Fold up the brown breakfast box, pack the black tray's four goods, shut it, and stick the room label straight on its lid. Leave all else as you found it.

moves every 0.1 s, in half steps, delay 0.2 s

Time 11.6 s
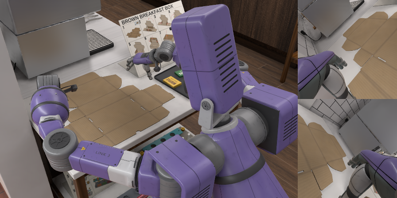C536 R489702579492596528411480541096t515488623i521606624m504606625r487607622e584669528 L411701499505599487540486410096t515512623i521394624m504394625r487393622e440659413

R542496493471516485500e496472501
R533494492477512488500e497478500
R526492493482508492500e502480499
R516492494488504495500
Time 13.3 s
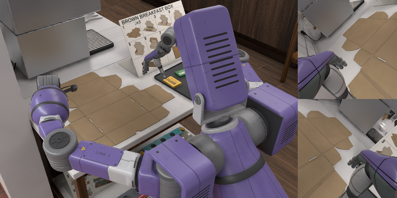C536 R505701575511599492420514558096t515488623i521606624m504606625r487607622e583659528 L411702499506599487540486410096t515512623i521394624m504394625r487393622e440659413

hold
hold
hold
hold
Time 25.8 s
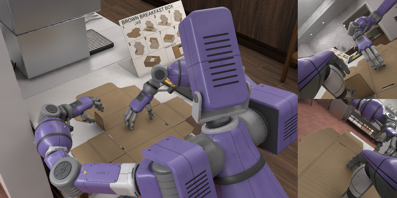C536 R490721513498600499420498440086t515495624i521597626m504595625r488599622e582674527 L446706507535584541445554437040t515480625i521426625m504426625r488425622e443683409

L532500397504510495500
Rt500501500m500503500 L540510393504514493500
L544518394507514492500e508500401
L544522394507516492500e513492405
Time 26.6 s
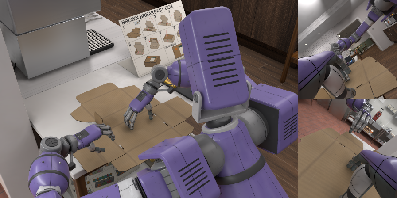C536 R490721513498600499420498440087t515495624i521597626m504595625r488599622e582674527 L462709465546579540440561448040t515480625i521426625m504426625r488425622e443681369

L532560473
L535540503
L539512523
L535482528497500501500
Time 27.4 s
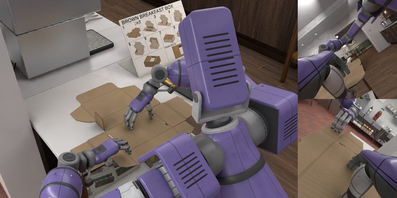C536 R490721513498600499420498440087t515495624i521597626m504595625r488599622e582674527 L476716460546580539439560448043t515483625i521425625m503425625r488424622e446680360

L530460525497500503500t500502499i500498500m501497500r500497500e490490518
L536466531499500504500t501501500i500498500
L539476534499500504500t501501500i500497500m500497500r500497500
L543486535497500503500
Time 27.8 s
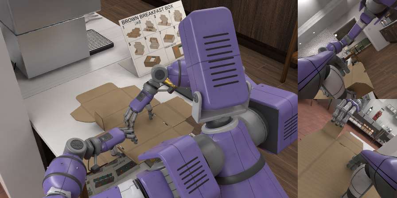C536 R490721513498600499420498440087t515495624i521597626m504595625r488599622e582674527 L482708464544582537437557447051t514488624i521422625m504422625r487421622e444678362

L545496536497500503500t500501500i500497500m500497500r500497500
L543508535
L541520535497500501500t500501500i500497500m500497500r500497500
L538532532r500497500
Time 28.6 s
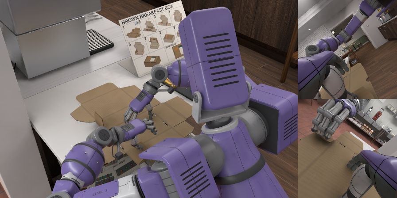C536 R490721513498600499420498440087t515495624i521597626m504596625r488599622e582674527 L498712477541585534435553446062t515492624i521415625m504415625r487415622e442685378

L499504502m500499500
L487482494501500498500
L473458480504500495500t500502500
L446448459507500492500
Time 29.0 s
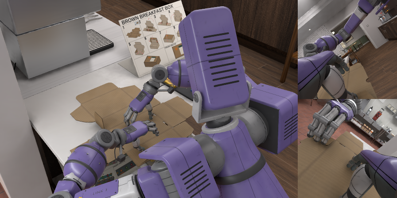C536 R490721513498600499420498440087t515495624i521597626m504596625r488599622e582674527 L499714478541584535435554446063t515492624i521414625m504414625r487413622e442686380

L424456443508500490500
L405462439510500489500
L397470442511500487500t500499500e512464439
L393486449509500486500
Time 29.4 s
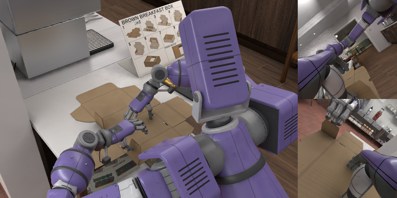C536 R490721513498600499420498440087t515495624i521597626m504596625r488599622e582674527 L487704468546580539439560448064t515493624i521414625m504414625r487413622e443681369

L390502457508500488500
L386522462508500490500
L385536466507502492500
L387542466506502494500e501548530
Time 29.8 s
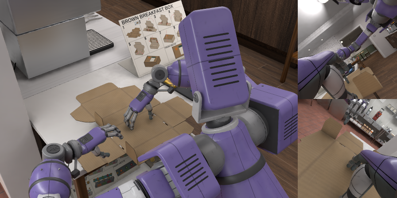C536 R490721513498600499420498440087t515495624i521597626m504596625r488599622e582674527 L465702458552573545445569453064t515493624i521414625m504414625r487413622e445676359

L398546470504500495500e504564539
L443562481501500496500e512568534
L491572497e518562523
L522550516e518546510
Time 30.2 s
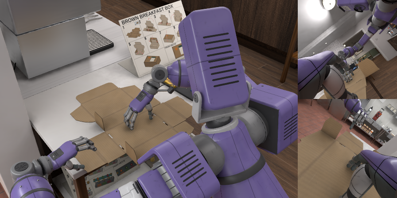C536 R490721513498600500420498440087t515495624i521597626m504596625r488599622e582674527 L443710451556568548448573456064t515493624i521414625m504414625r487413622e446685364

L537518529e513532504
L535482528e509516499
L528462522e503502497
L516446514
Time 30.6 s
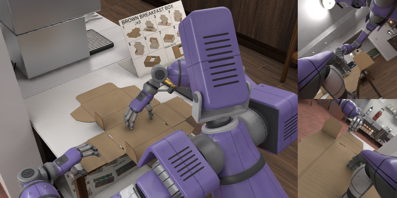C536 R490721513498600499420498440087t515495624i521597626m504596625r488599622e582674527 L448718455556568547448573456064t515493624i521414625m504414625r487413622e449695367

L513436513
L511432518
L513434525
L518438529
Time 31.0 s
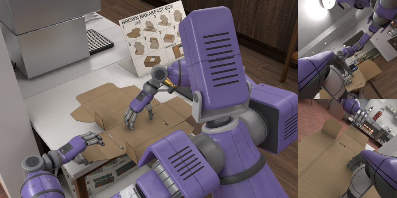C536 R490721513498600499420498440087t515495624i521597626m504596625r488599622e582674527 L452706458556568547448573456064t515493624i521414625m504414625r487413622e449694366

L523442533
L527446539499500502500e487486521
L530452542497500503500t499498500
L535458546496500505500
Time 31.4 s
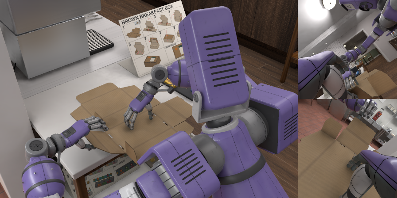C536 R490721513498600499420498440087t515495624i521597626m504596625r488599622e582674527 L456693464556568547448573456065t516494624i521414625m504414625r487413622e447692369

L541462547494500506500
L542470550494498506500t498498500
L542476550495498509500
L546482553495500509500t499497501
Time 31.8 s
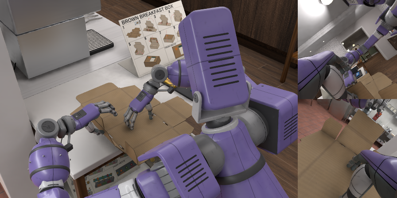C536 R490721513498600499420498440087t515495624i521597626m504596625r488599622e582674527 L464685473553573544444569453065t515494624i521414625m504414625r487413622e444689376

L546488551493500508500e492488548
L547492549493500508500e493486546
L546488545492500510500t499502500i500496500m500497500r500497500
L540470539489500513500t500509500i500491500m500491500r500491500
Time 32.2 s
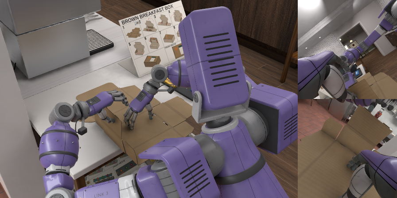C536 R490721513498600499420498440087t515495624i521597626m504596625r488599622e582674527 L473681484548578540440562450063t515492625i521414625m504414625r487413622e442688386

L532450532485498520500t500514499i500489500m500489500r500489500
L506454513479498525500t500512499i500492500
L482470496478500527500t500508499m500496500
L479486493486500516500t501503499
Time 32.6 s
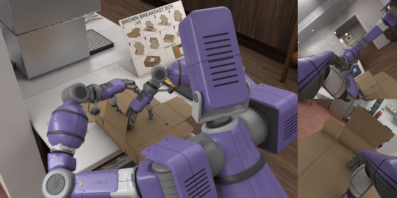C536 R490721513498600499420498440087t515495624i521597626m504596625r488599622e582674527 L481674490538587532434550444085t514504625i521404625m504404625r487403622e440681398

L490496499494500506500t501498500
Lt501496500
hold
R504514501
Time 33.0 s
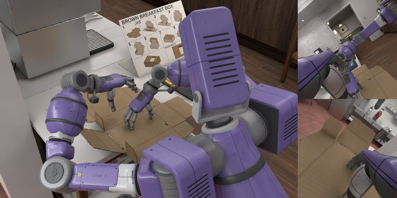C536 R490721513498600499420498440087t515495624i521597626m504596625r488599622e582674527 L477672489529593524429537440091t515507624i521402625m504402625r487402622e439673402

R513502506
R521488513t500507501i500494500m500498500r500491500 L501504503499500502500
R522474528t501521501i500486501m500492500 L522518505493500508500
R521464543499502504500t502538498i499478500m500487500 L546536509486500516500
R535466565491510516500t503547491i499474498m500485499r500496500 L566556516482500523500
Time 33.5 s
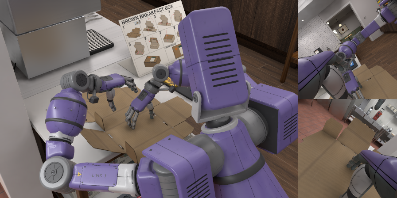C536 R492720514499600499420498440084t515498625i521595626m504597625r488596622e584674527 L477672489528593524429537440088t515505624i521402625m504402625r487402622e439673403

R551470580482518530500t499488499i500505499m500498500r500496500 L574572518478500527500e509488547
R562476586477524539500t498477502i501508500m500498501r500491500 L558588511485500518500
R562478586476526540500t498480502i501504500m500496501r500488500e589522486 L534602501
R547488587478524539500t500502500m500491500r500489500 L516610495
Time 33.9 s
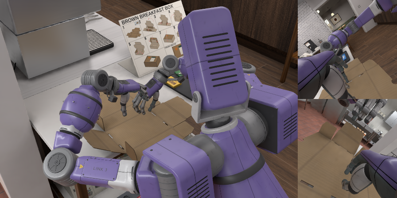C536 R499713526487599493417485446027t517536622i520573625m504583625r488588622e595674527 L489684492514598512425518437088t515505624i521402625m504402625r487402622e441672410

R532498595481522538500t500505500i500495500m500495500r500495500 L512608496
R520514599484522537500t500504500r500498500 L512594496
R511522594487520534500t501521495i499488498m500494498 L509570492
R499530561492514523500t500501500i500498500m500497500 L504540493
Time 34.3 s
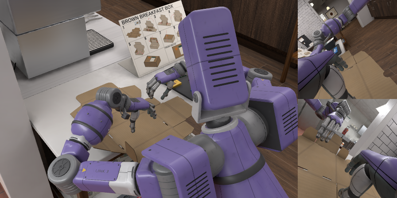C536 R509709545457589483418454465044t515518625i521577625m504577625r488576622e608680524 L494706491511599509424514436088t515505624i521402625m504402625r487402622e442682408

R490532524497508509500 L501516498
R491522503499502502500 L500512500e499498497
R496510499 L500520500
L500516500
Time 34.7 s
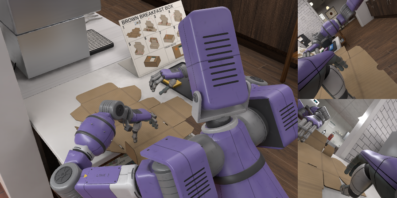C536 R508714558441579483424439477035t515523624i521572625m504574625r488575622e604688522 L495716490511599510424515436088t515505624i521402625m504402625r487402622e443686406

hold
hold
R497504497 L500506500
R494506494 L499514497
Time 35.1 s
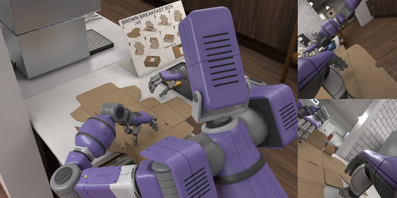C536 R508715558441579483424439477039t515520625i521574625m504574625r488575622e603688522 L496719490511599510424515436088t515505624i521402625m504402625r487402622e443687405

R492508493 L499514497497500501500
R491508495 L499514497t500500501
R489506494
R487502489
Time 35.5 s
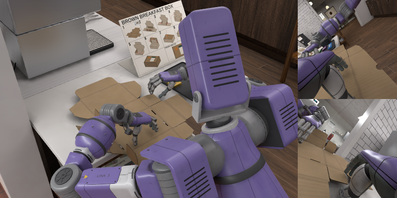C536 R507716557441579483424439477039t515520625i521574625m504574625r488575622e603689522 L495720490510599509424514436088t515504624i521402625m504402625r487402622e443687405

R480500485 L498510499501500498500
R475498481
R473496480
R475492481 L498506499t500502499
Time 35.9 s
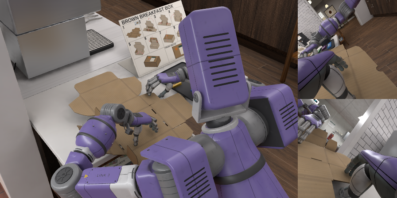C536 R504717555441579483424439477039t515520625i521574625m504574625r488575622e602690522 L496720490510599508424513436087t515504625i521402625m504402625r487402622e443687405

R483494488 L498492499
L497474503
R501500498499502502500 L489472521497500503500
L478482541493500508500t500499500
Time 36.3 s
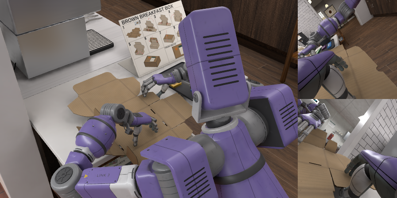C536 R499716551441579483424439477040t515519625i521574625m504574625r488575622e601690522 L495720490510599508424513436089t515505624i521402625m504402625r487402622e443687405

R502500501500500500500t501501499 L469496555489500513500
L466504558489500513500
L477516539492500510500
R500500500 L491526516
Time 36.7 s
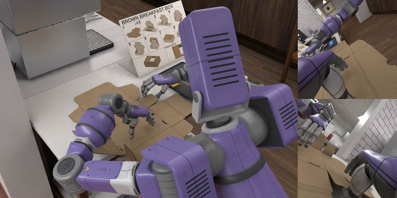C536 R500716551441579483425438478040t515519625i521574625m504574625r488575622e602690522 L491716497505600504424506436088t515505624i521402625m504402625r487402622e444684414

L499526502
Rt499500500 L500522500
L498518499
L498518499
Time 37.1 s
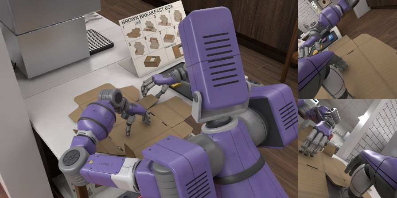C536 R499716551441579483424438478040t516519624i521574625m504574625r488575622e602690522 L488720502501600500424501436088t515505624i521402625m504402625r487402622e447684419

R499504502501494498500 L499518497
R497502501502488494500t500501501
R491486497503486492500
R484466491503484492500 L498518499m499499501
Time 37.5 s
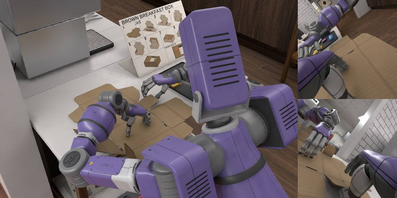C536 R500716551441579482425439476041t515519624i521574625m504574625r488575622e601690522 L488721502501600501424502436088t515505624i521402625m504402625r487402622e447685419

R477458482503484492500t500503500
R470460477503484492500e466468512 Lm499498501
R463472471503482492500e459472509
R458480469503482492500e452478505 Lt500499501m499498502
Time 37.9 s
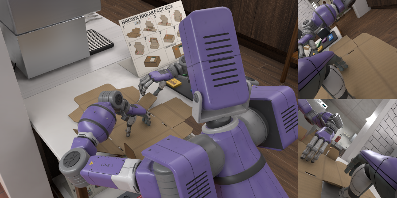C536 R497710549448582477425443467041t515518625i521574625m504574625r488575622e595686524 L488721502501600502424502436088t515505624i521402625m504403625r487402622e447685419

R456492466504486493500t501503499e457488503
R456502466504492493500e466494499 Lm499497502e499498497
R458514469504498493500e472500497 Lt500499500
R458524469504500495500e476504496
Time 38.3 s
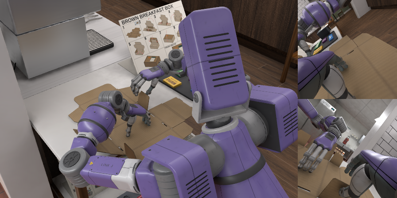C536 R489706542455585474427448456040t515519625i521574625m504574625r488575622e586682525 L488721502501600502424502436088t515505625i521402625m504403625r487402622e447685419

R463536473501500496500
R471542480501500496500 Lm499496501
R479542487t500499500
R489532494
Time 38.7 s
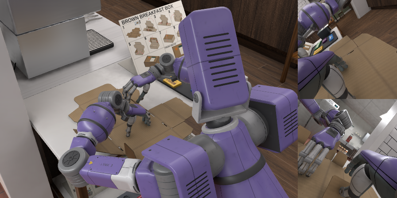C536 R481710535459588475425452454038t515521624i521574625m504574625r488575622e580682525 L488721502501600502424502436088t515505625i521402625m504403626r487402622e446684419

R494520498 Lt499499500
R499508502 Lm498496500
R506494508t500498501 Lm498495500
R514478515497500501500
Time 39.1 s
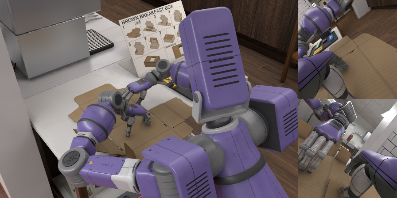C536 R479716533460588476425453454038t515521624i521574625m504574625r488575622e578685523 L488721502501600502424502436088t515505624i521402625m504403626r487402622e446684419

R522462522497500503500
R530460525498502506500t500498500
R539468534497504508500 Lt500499500
R546482539496506507500t500500499e540494505
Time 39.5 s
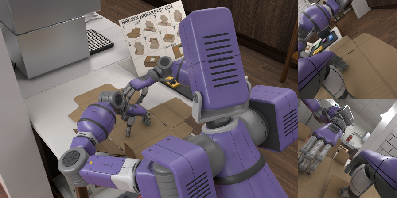C536 R481712535459588475425452454040t515519625i521574625m504574625r488575622e580683524 L488721502501600502424502436088t515505624i521402625m504402625r487402622e446684419

R542494537494506504500t500501500e535494503
R535496533496506505500
R519498519 Lm499495501
hold
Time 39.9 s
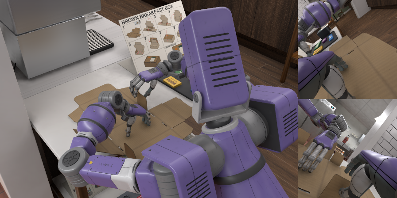C536 R490707542454585475426448459040t515519624i521574625m504574625r488575622e587682525 L488721502501600502424502436088t515505624i521402625m504402625r487402622e446684419

hold
R499502502
Lm498495501
hold
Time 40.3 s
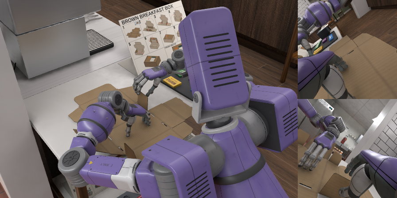C536 R493706545452584475426446460040t515519624i521574625m504574625r488575622e589682525 L488721502501600502424502436088t515505624i521402625m504402625r487402622e446684419

R499502504 Lm498494501
R499504504
hold
hold
hold
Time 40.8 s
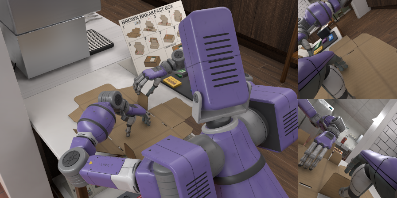C536 R493706545453584475426446460040t515519624i521574625m504574625r488575622e589682525 L488721502501600502424502436088t515505624i521402625m504402625r487402622e446684419

R529490489
R559482473
R585486459497496503500
R594500445496490505500e606502480
R596512439496488507500e603498475 Lm498494500
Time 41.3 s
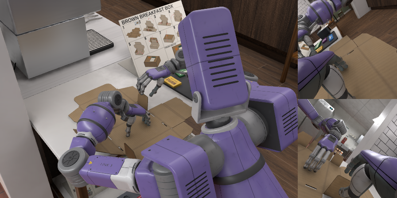C536 R499704542452584475426446460040t515519624i521574625m504574625r488575622e597682525 L488721502501600502423502436088t515505624i521402625m504402625r487402622e446684419

R597518437494484506500
R600522434491482508500
R596526435494484506500 Lt500499501
R589542437496490505500
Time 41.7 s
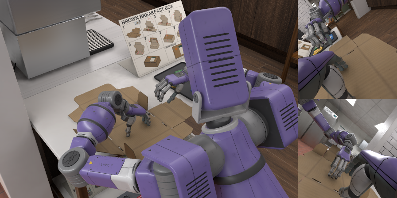C536 R519705529451582469431442456040t515519624i521574625m504574625r488575622e619682520 L488721502501600502424502436088t515505624i521402625m504401625r487402622e446684419

R578556442e570470462
R554566453e545480473 Lm499495500
R521562463498498499500e517500487 Lt500501500i500501500m500497500
R488540466 Lt500495501i500504501m500502500
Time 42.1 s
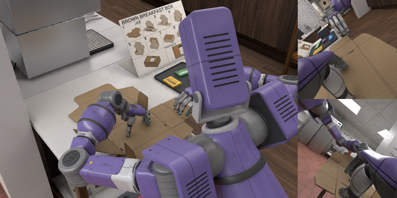C536 R538713515450579464437439452040t515519624i521574625m504574625r488575622e637678511 L488721502501600502424502436088t515504625i521402625m503401625r487402622e446684419

R468508470 Lt500489502i500507502m500504501
R467482472501500496500 Lt500485502i500508501m500505501
R473462478t500498500i500503500m500502500r500502500 Lt500486502
R478454484503500497500t500496500i500504500m500504500r500503500 Lt500482502i499508501m500506501
